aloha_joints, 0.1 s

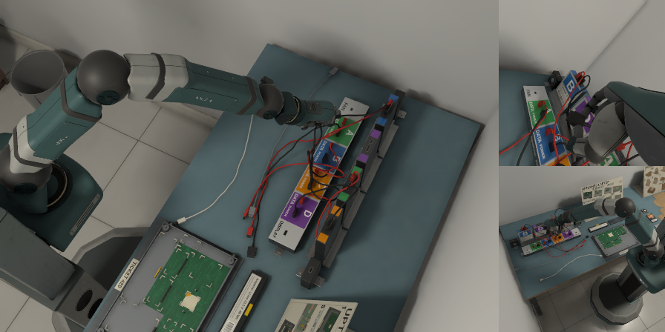R joints 47 41 90 7 6, 534 -480 198, 11 -2 -99, 62 -78 9, 9, tips 18 30 106, 18 63 108, 6 45 63. Torso joints 683. Base. Camera -134 -765 1431, 35 28 -89, 49 -87 -7
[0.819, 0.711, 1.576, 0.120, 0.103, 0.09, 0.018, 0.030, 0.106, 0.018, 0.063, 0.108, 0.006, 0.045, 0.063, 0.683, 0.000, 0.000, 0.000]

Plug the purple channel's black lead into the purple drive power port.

[0.825, 0.738, 1.547, 0.075, -0.054, 0.00, 0.018, 0.036, 0.104, 0.019, 0.057, 0.105, 0.006, 0.045, 0.063, 0.683, 0.000, 0.000, 0.000]
